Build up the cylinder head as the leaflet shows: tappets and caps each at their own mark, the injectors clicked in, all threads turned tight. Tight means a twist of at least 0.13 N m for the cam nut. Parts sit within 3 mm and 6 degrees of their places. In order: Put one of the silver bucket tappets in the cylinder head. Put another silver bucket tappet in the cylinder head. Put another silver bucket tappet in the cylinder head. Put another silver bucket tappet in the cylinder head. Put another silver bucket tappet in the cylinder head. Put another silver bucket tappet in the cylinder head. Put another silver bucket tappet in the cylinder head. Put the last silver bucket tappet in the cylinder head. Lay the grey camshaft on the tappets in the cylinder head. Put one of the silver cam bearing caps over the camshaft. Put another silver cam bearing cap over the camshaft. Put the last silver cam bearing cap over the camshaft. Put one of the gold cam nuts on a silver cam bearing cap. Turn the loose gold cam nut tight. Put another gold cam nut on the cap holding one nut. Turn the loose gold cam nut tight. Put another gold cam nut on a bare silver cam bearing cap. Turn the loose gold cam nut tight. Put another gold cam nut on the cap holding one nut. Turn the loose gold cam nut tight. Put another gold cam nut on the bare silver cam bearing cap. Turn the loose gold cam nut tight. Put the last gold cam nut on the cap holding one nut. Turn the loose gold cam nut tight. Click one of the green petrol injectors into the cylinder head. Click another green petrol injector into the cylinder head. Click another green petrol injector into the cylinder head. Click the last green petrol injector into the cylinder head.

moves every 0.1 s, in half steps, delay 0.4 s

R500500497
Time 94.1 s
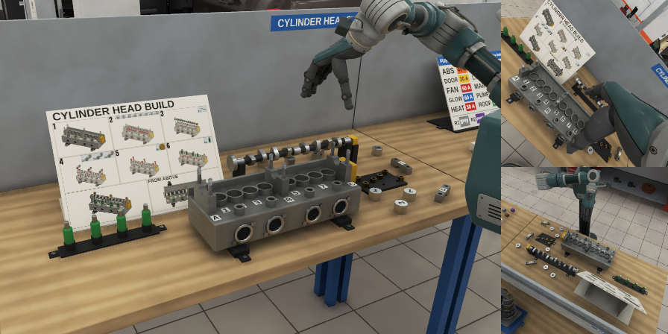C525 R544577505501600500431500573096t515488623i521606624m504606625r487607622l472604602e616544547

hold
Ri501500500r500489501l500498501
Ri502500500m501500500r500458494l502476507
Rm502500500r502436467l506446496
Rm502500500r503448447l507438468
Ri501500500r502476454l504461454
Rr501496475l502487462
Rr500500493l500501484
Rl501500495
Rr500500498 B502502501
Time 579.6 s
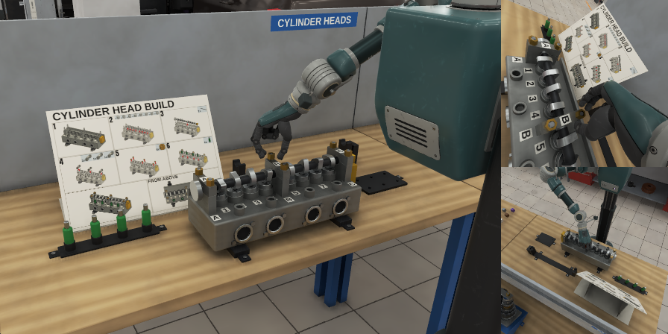C525 R518621527500600500404500527029t516525624i524569625m506569625r490541566l478539560e610528538

R502500496501506501500t500504500i500496500m500496500
R500500497500510500500t500504500i500496500m500496500
R499500496500514500500t500504500i500496500m500496500
R499498496500530500500t500504500i500501500m500496500
R499500496500550500500t500504500i500501500m500496500
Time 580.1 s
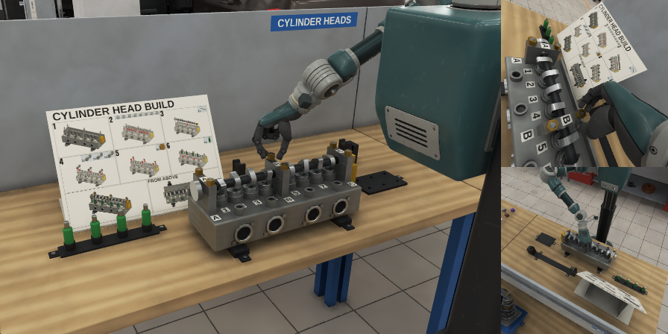C525 R519620527500600500404500529022t515528624i524566625m506565625r490541566l478539560e611529539

R499500496500576500500t500504500m500496500e465536497
R497500494499598499500t500499500m500496500
R497500494499610499500t500501500i500499500m501500500
R497500494500612500500t502507498i500497499m500498499r500500499l500501499
R497500494501612499500t503513496i499495498m500497497r500500497l501500497
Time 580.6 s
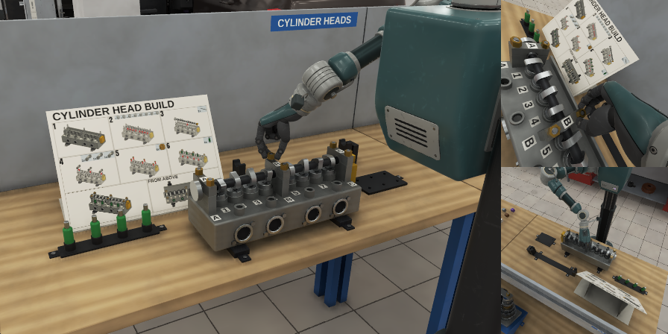C525 R519621527500600500413500549013t515533624i524564625m506559625r490541566l478539560e611534539

R496500496500614497500t504515495i499494498m499494497l501501497
R494500497499614499500r500500497
R496500498499614499500m500496499r500500497l501501497e425528463
R497500500499612499500m500498499e425492463
R496500501501612499500i499494499m500499500r500500497e431468464
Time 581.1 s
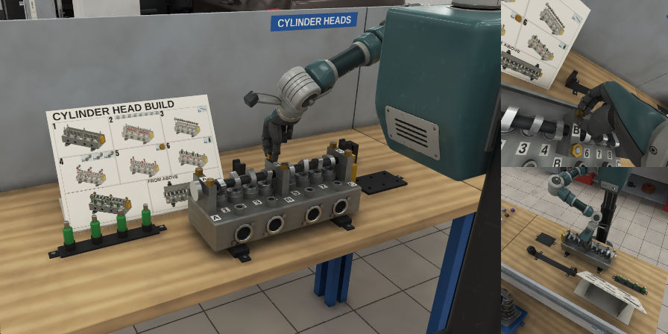C525 R519621526499600500485500599011t513534624i524562625m506558625r490541565l478539558e593543535

R494498503500614500500r500500497l500500498
R496498504500614500500e467536473
R498500504499614501500t505512497i499493498m500498499r500501497l500500498
R501500504500614500500
R501500504500614500500e496522493
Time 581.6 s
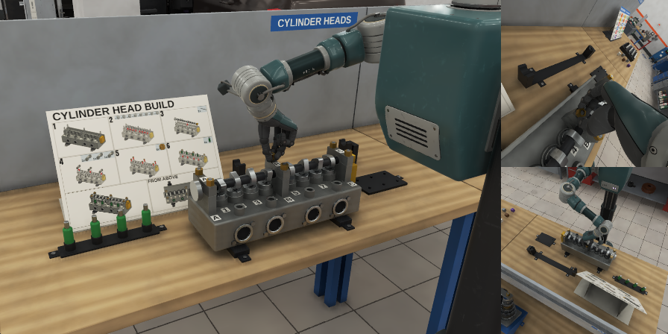C525 R518621526500600499567500575008t513536624i524562625m506555624r490541561l479540555e575546527

R503500506499614501500t506512496r499501498l500501499
R503498506499614501500e524508514
R504498504499614501500
R506498503499614501500e560506535
R506498500497616503500t504512496i497495498m501496498r500501500l500501500
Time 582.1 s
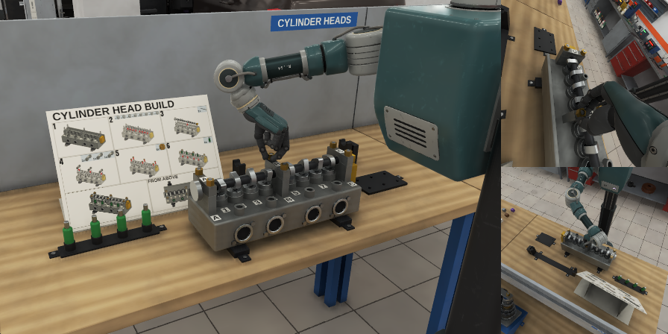C525 R517621526500600501597500477008t513536624i524562625m506555624r491542557l479540552e569554522

R501498499497616503500i497495498m501492497
R501498499499614501500e604528535
R501496499499614501500
R503496500500614503500
R501496501500614503500
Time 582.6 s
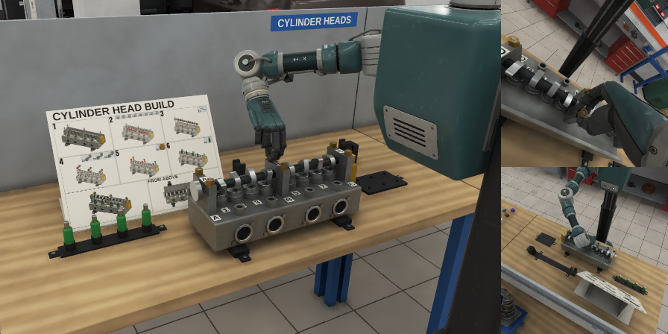C525 R518621527500600501535500406009t516536624i525560625m505560625r490542556l478541551e582556529

R500496500500612503500t499512496i498496499
R499496499500600503500
R499496499500584503500
R497496500500550503500
Rt499510497i499495499m500492497r500500499
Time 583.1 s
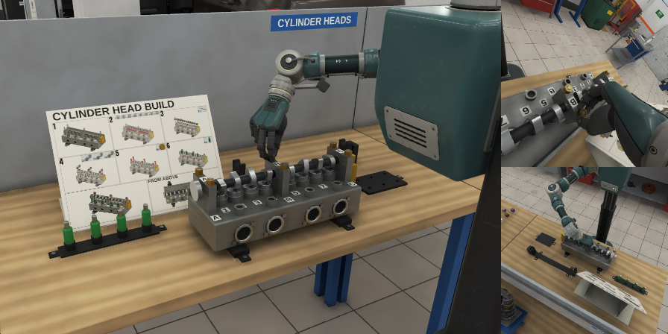C525 R518621527501600500442501419009t516537624i525561625m506560625r490543556l478542551e609561536

R499498499500504500500t499508498i500495499m500494498
hold
Rm499496498
hold
Rt500504499i499498499m500498499
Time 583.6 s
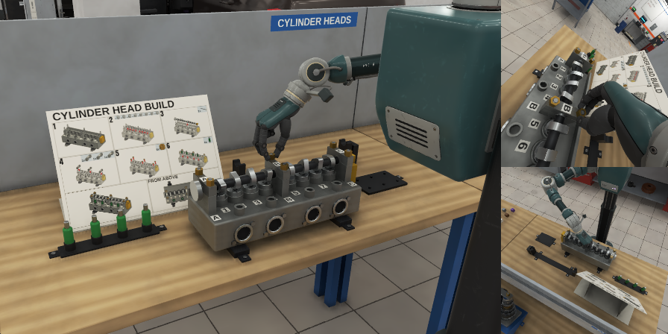C525 R518621527500600500407500464009t515536624i524563625m506558625r490543556l478542551e620557537

R500498497500498500500t500499500i499500500m501500500
R500498497500496500500i500501500m501501500
R499498496500494500500t500498500i500501500m500502500
R499500496500488500500t500498500i500502500m500503500
R499500496500478500500t500497500i500503500m500503500
R499500496501458499500t500491500i500507500m500509500r500499504l501498502
R497500497501436499500t501491500m500508500l500499503
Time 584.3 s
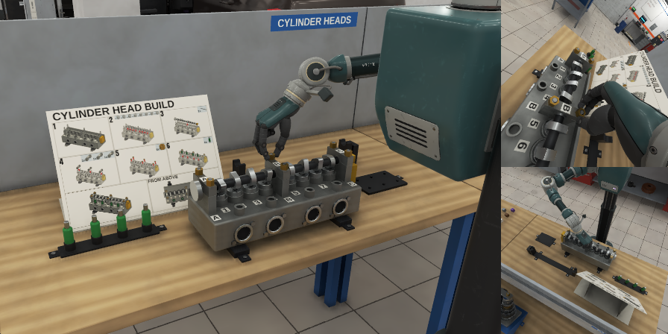C525 R518621527500600500407500464011t514535624i524564626m507558625r490543556l478542551e620557537

R497500497501414499500i499502500r500498507l501498506
R497500497500396500500l500499504
R497500497501386501500r500500504
R496500496503382500500r500500502l500500502
R497500494503382500500r500500502
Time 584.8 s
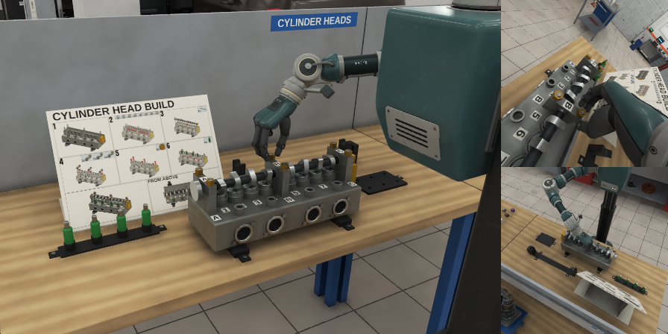C525 R518621527500600500421501439026t514528624i525570626m507567625r490542559l478541553e615559537

R499500496503382497500
R502500496503382497500r500500502l500500501
R502500496504382499500
R502502496503382500500l501500501
R500502497504382499500i500500499e446468471
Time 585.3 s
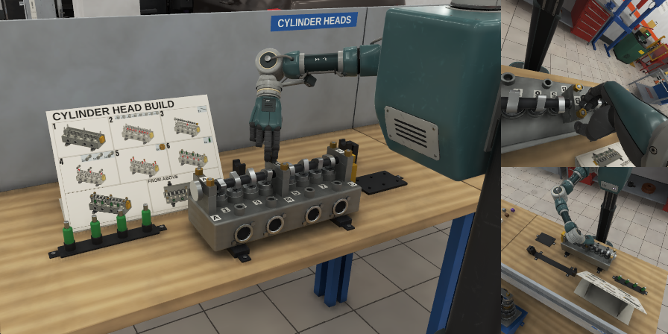C525 R518621527499600500504500400030t515525624i524570626m507569625r490541564l478540558e590559532

R500500497504382499500
R503500497504382499500r500499500e490484495
R503500497501382499500e507498504
R502500496501382499500
R500498497501384501500e518448519
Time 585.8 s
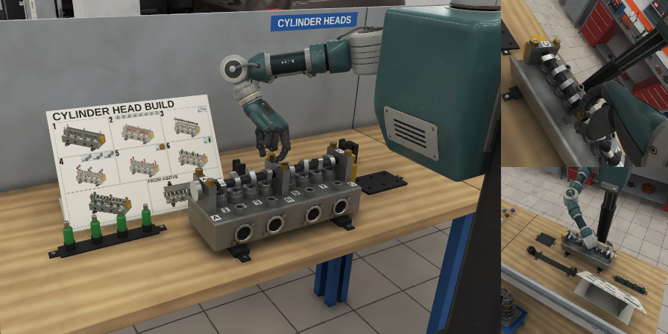C525 R518621527499600499582500443029t515525624i524570626m507569625r490541566l479539559e571553523

R502498496501384501500
R503498497501384499500
R503498497501382499500
R503500497501384499500
R503498497500384500500e577470535
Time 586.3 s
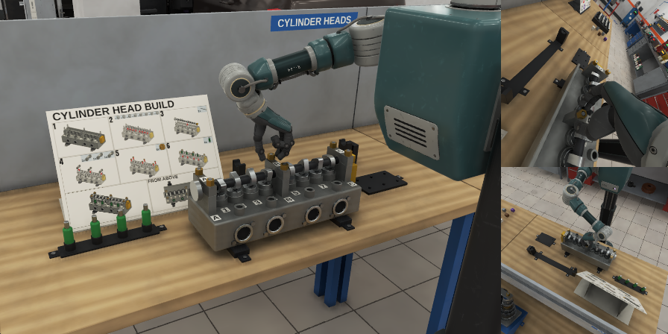C525 R518621526500600500587500550030t515525624i524570625m507569625r490540566l479540559e572546525

R501498499500384500500
R503498500501384501500
R500498500501384501500
R499498499501384501500
R499498499500390500500e575486512
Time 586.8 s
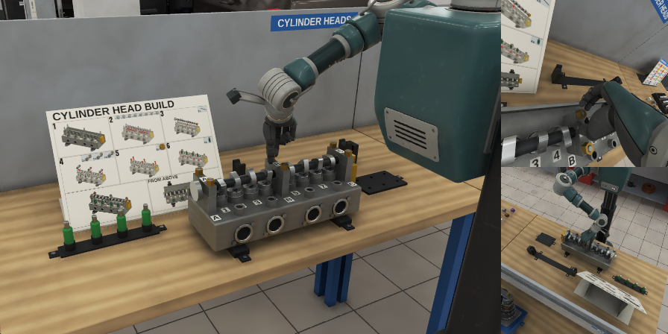C525 R518621526500600500502500600030t515524624i524570625m507569625r490540566l479540559e584534532

R499498501500404500500e561496509
R497498503500432503500e541502506
R496498501500466503500
hold
hold
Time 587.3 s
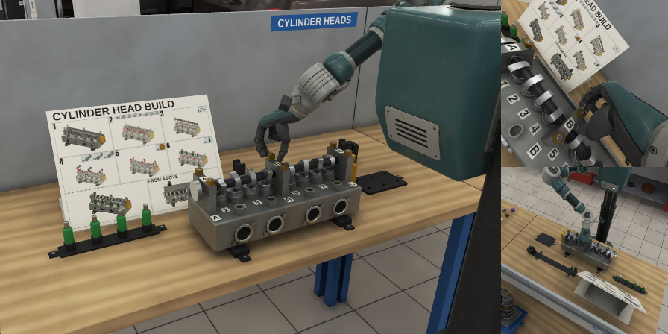C525 R519621526501600500417501555030t515524624i524570625m507569625r490540566l479540559e605528538

hold
hold
hold
hold
R499500499
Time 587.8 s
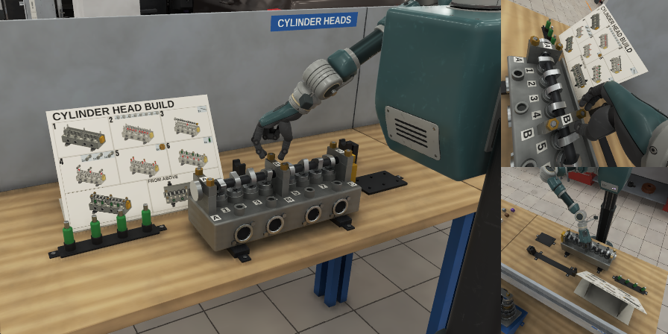C525 R519621527500600500404500527030t515524624i524570625m507569625r490540566l479540559e610527538

hold
R500500497
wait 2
R499500496500502500500t500505500i500497501m500495500
R499500496500504500500
R499500496500506500500t500505500i500496500m500495500
R499498496500506500500t500504500i500494500m500495500
R499500496500508500500t500504500i500494500m500495500
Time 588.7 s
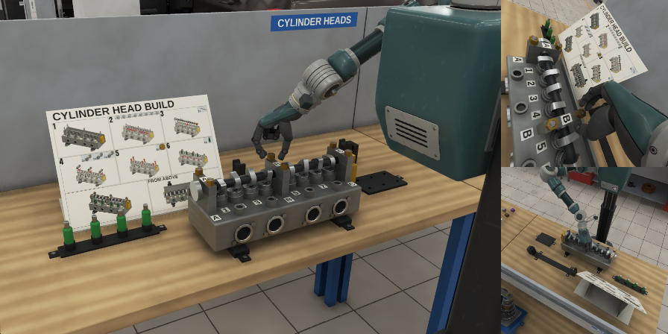C525 R519621527500600500404500527030t515524624i524570625m507569625r490540566l479540559e610528538

R499500496500514500500t500504500i500495500m500495500
R502500496500532500500t500504500i500494500m500495500
R502500496500550500500t499500500i500498500m500499500
R502502496500576500500t500505498i499496498m500497498r500500499
R500502494499598499500t501509497i499494497m499495497r500500497l500500497
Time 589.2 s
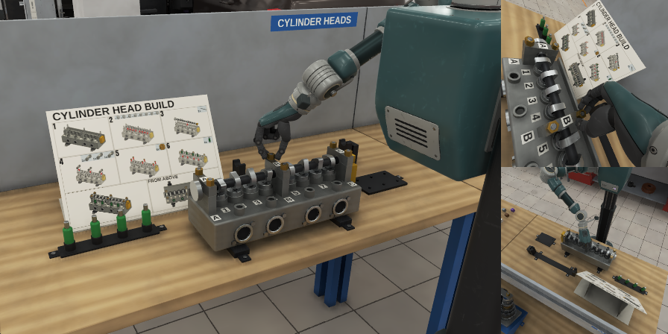C525 R518621527500600500406500533015t515532624i524562626m507561626r490540566l479540559e610529538

R499500493499610499500t502512496i499492497m499494497
R497500494501612499500t502510497r500500497
R497500494501612499500r500500497l501500498
R496500496499614499500t503510497i498493498r500500497l501501498
R497500497499614499500r500500497l501501498
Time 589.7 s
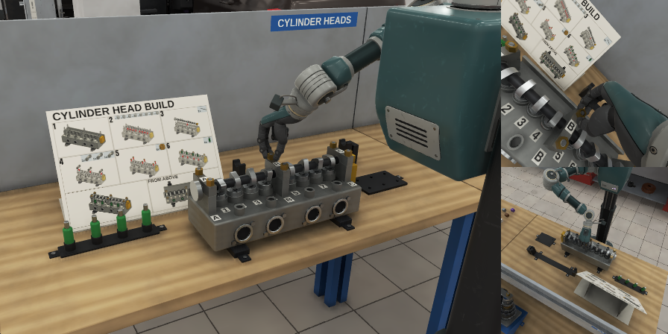C525 R519621527500600499433500575010t514534624i524561625m506559625r490540565l479540559e605538538

R497500497499612499500m500497499r500500497l500500498e426522465
R497502497499612499500e425488463
R497500497499612499500r500501497l500500498e428468464
R496500498500614500500
R496500498500614500500e470540473
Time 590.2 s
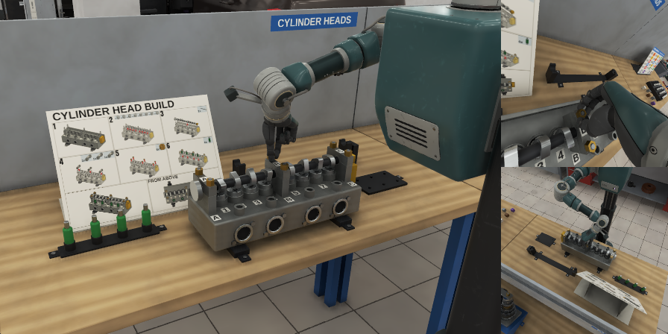C525 R518621526499600500525501597009t513535624i524560625m506557624r490540561l479540555e585548532

R497500500497614500500t504511497r499501499l500501499
R499500501497612500500
R500500500500612500500
R501500501500612500500r500502499l500501499e510518502
R501500501499612501500e522502515
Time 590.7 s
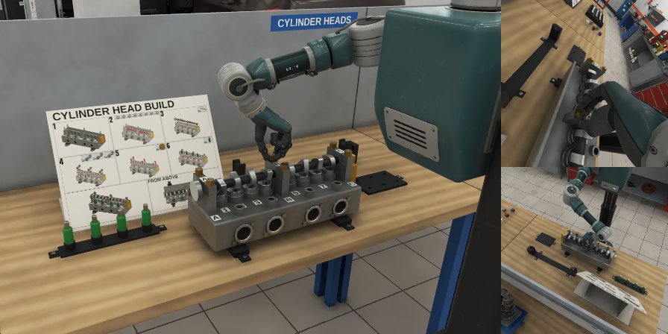C525 R518621526500600501597500524009t514535624i524560625m506557625r490541557l479540552e571549524

R501500501499612501500
R501498501500612503500
R501498499499614501500
R499498496499614501500
R497498494499614501500t506510497
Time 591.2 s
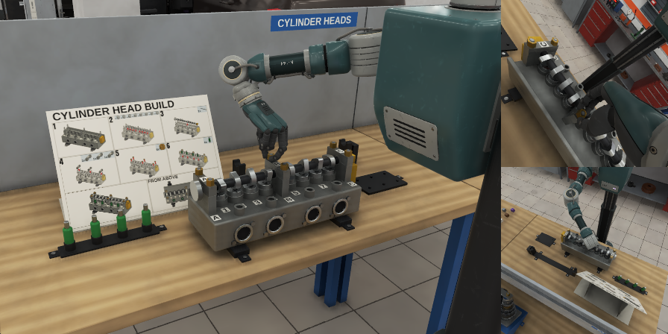C525 R517621527501600500574500433009t513535624i525560626m506558625r490543556l478542551e572555524

R499498499500614500500m500491496
R500498500500612500500t501507498i499496499m500494498
R500498500500612503500t500508498i499495499e606510516
R500498500500610503500t500509497i498494498m500494498
R501498499500600503500t500511496i498493497m500494497
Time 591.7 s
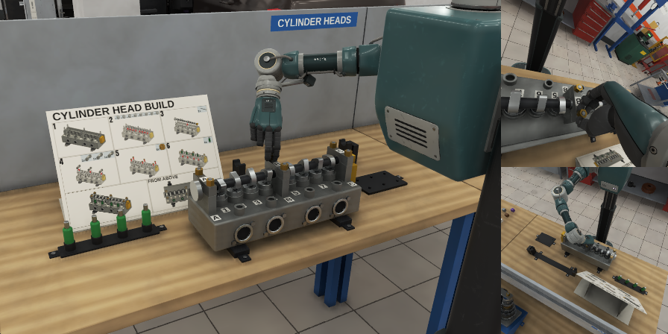C525 R518621527500600500486500401010t516534624i524560625m506560626r490543556l478542551e592559533

R499498499499584501500i498492497
R499498499500550500500
R499498499500520500500i499493498
Rt499511497
hold
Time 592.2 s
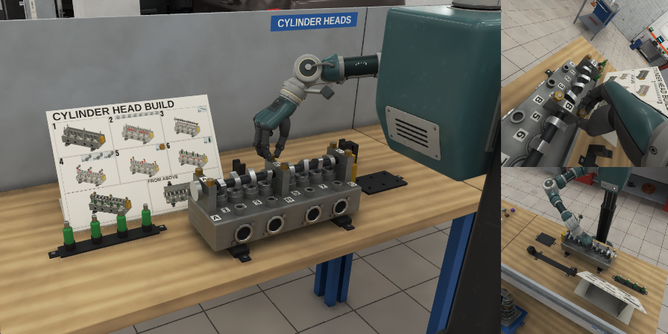C525 R518621527500600500413500451010t516534624i524561625m506559626r490543556l478542551e617559537

hold
Rt500506498i499497499m500497499
R500498500501496499500t501500500i499500500m500499500
R500500500t500499500i500501500m500501500
R499502499500492500500t500498500i500501500m500502500
R499502499500482500500t500498500i500502500
R500502497500468500500t500497500i500502500m500503500
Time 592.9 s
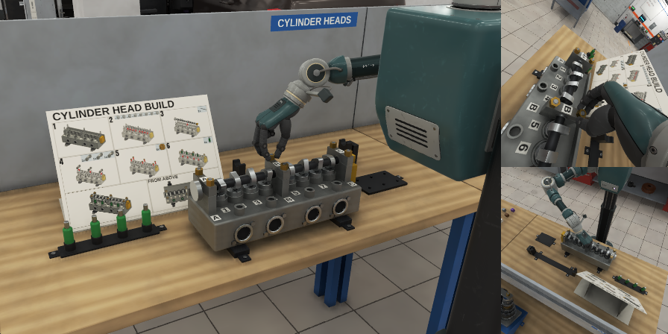C525 R518621527500600500406500465011t516534624i524560625m506559625r490543556l478542551e620557537

R497500497501446499500t499493500i500507500m500508500r500500503l500498503
R499502496501426499500i500507499r500499504l500499503
R496500496501404499500i500505500r500498507l501498506
R496500496503390500500i500501500l500500504
R496498496501384501500r500500503l500500503
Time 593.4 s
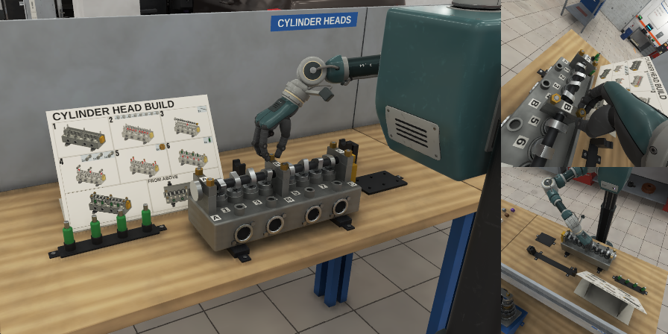C525 R518621527500600500412500453017t516531624i524564626m506562626r490543556l478542551e619559537

R497500494501382499500r500500502l500500502
R503502494501382499500i500497499r500500502
R509502497503380497500i501495499r500499503
R514502500503380497500r500500502l500500501
R518502505506380497500i504495499r500500501
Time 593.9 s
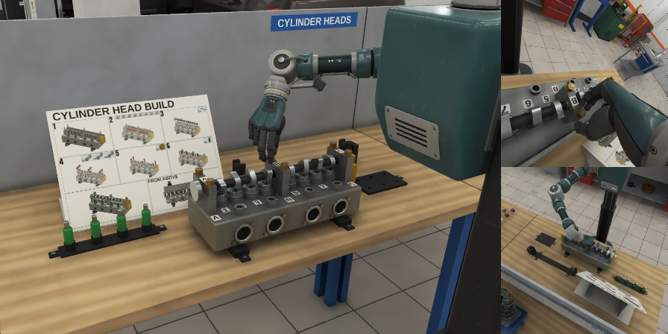C525 R517621527499600500474500404030t515525624i524572626m506569626r490541563l478540557e598560534

R522502512506380497500e442470470
R526502522507380496500i506497500l501499501e462466480
R514504512504380499500i504501501e475476488
R500504497504380499500i500502501e497494497
R496504493504380499500i499502500m501503501
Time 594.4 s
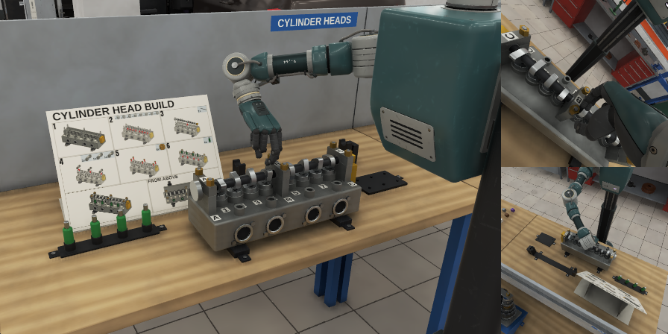C525 R514621523498600498569500427029t515525624i519569625m506569626r490541566l478540559e573556525

R497502494504382502500e515460516
R502498496503382500500m500501500
R504498496503382500500i500501500
R504500496500382500500
R501498499500384500500
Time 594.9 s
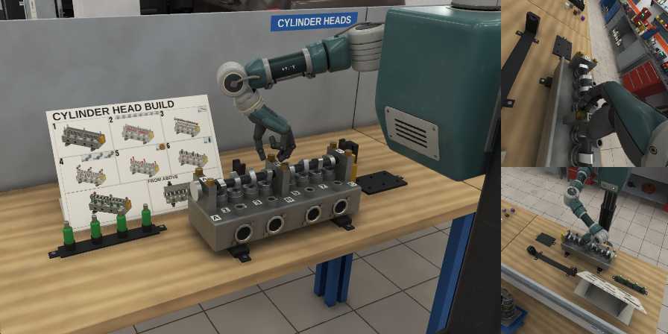C525 R518621526500600500598500521029t515525624i524568625m506569625r490541566l479539560e571551524

R501498499500384500500
R501498499501384501500e582476535
R501498499501384501500
R503498500503384500500t497500500
R504498502501382499500t493500500
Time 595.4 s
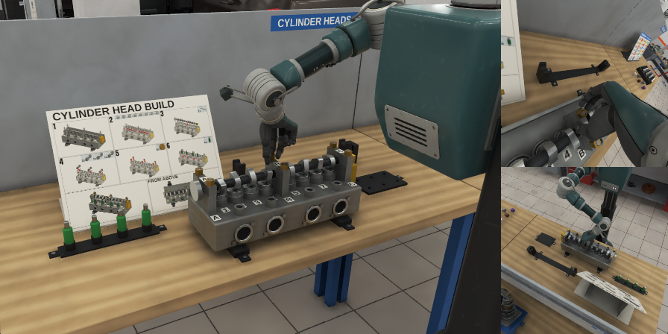C525 R518621526500600500542500591029t515525624i524569625m506570625r490541566l479539560e579538530

R508498503501384499500t488499500
R511500506501398499500e568484511
R511502512501416501500t484495501e558498509
R500502506500448503500t492496500e530508505
Rt500499500
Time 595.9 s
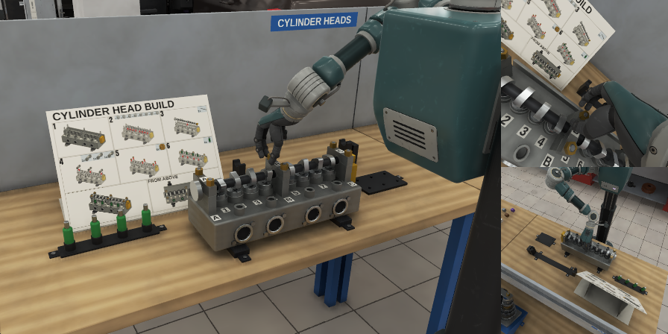C525 R517621525500600500436500577028t526526624i524569625m506570625r490541566l479539560e599530537

R493498496t504500500
Rt505501500
hold
Rt501505500i500496500m500495500
R499500496500504500500
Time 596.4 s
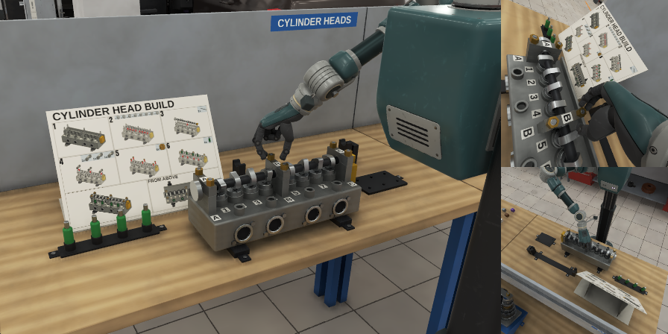C525 R519621527500600500404500527031t510523624i524569625m506570625r490541566l479539560e610528538

R497500494500506500500t500505500i500496500m500495500
R497500494500506500500t500504500i500496500m500495500
R500500497500508500500t500504500i500496500m500495500
R500500497500510500500t500504500i500496500m500495500
R500500497500522500500t500504500i500496500m500495500
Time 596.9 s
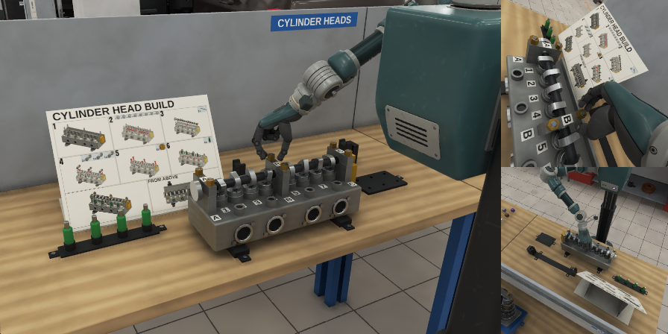C525 R518621527500600500404500528024t515527624i524566625m506566625r490541566l479539560e610528538

R499500496500538500500t500502500i500495500m500500499
R499500496499564499500t501503499i499499500m500498499
R497500494499588499500t503510497i499496499m500495498r500500498l500500499e455538496
R497500494500604500500t505519493i498492496m500491496r500500497l500500497
R495500491500610500500t507525490i498488495m499489495l501500497
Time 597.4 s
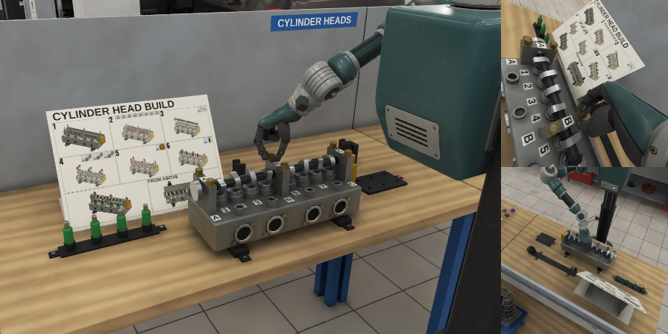C525 R518621527500600500407500537014t514531625i524561625m506560626r490541566l479539560e610531539

R495500491500612500500r500500497
R492498491500612500500t511520493i498488496m499492497r500500497l501501498
R492498494500612500500t512517494l500500498
R492498494500612500500r500500497l500500498
R490500495499612499500t511517494i497488496m500492497l500500498e426522462
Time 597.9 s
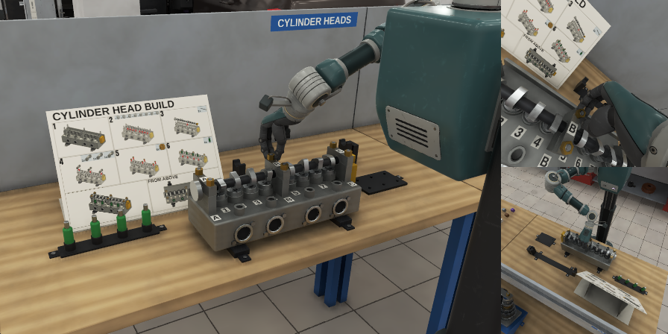C525 R519621527500600500448500586006t508537622i524560625m506556624r490541564l479539558e599540537

R490500495499612499500r500500497l500501498e426484462
R490500498499612501500m500492496l500501498e432478465
R487498498500612503500t511514495i498488496m500490495r500501498l500501498e460518472
R489500500499612501500e474548475
R490502498499612501500r499501499l500501499e482548478
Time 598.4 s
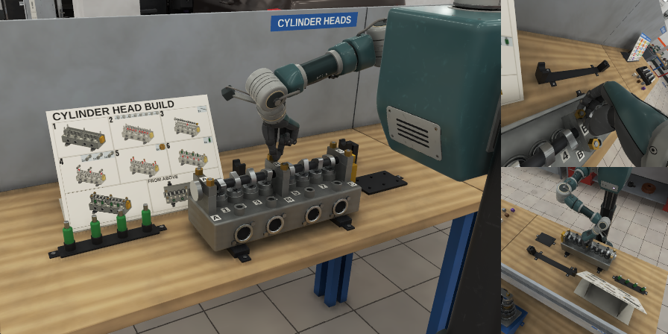C525 R519621526500600500550500587000t506543620i524558625m505553623r490540560l479539554e580550529

R489502500499612501500r499501499
R487504498500612503500
R487502498500612503500e511514503
R487502495498612504500t509502500r500501499e523492519
R486504494498612504500m495480491e543494528
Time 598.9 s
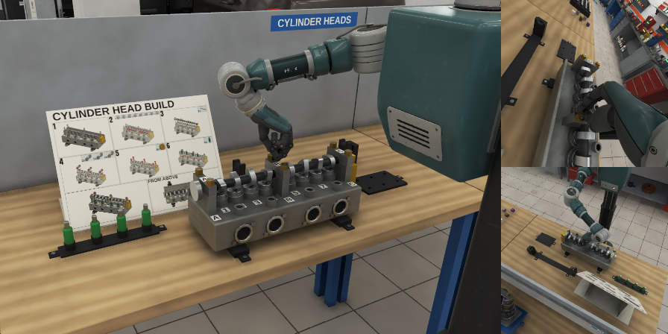C525 R519621527501600500600499508000t505554617i523554624m509559626r490541557l478541552e570554523

R485504490500614506500t505501500m494478491r500501499
R481504488500608506500t505501500i499497499
R476502489498596507500
R471502489498570507500t505502499m493478490
R466504488498538507500t505504499i500497499
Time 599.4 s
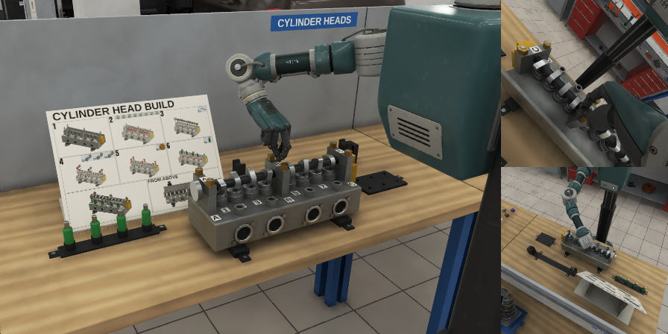C525 R520621528502600501564499423000t512559615i522548622m512564628r490542556l478541551e575555525

Rm494481491
Rr500501499l500501499
R468506486t505506497
R469504488i499498499
R478498491501500507500t504498501i500504501m497488493r500499502l500499501
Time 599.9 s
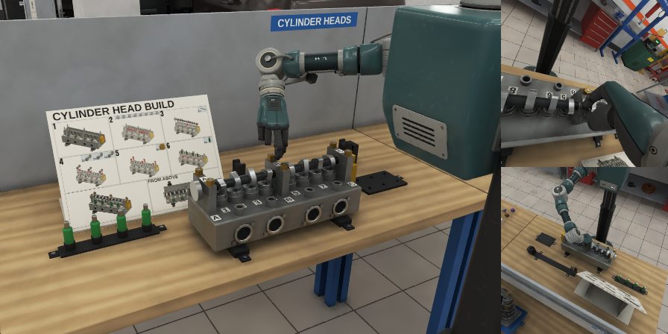C525 R523620529503600500504500400000t512556617i521546621m511560627r490543556l478541551e590558532

R486488494501498507500t503482505i502514503m498499496r500499505l501499504
R486480494501494507500t502471507i503521504m499508498r500497509l501497508
R482474492498488507500t502470507i503521503m497510497
R478476494500474506500m497508498l500499503
R486490494500458500500i499507501m498504499r500500502l500500502
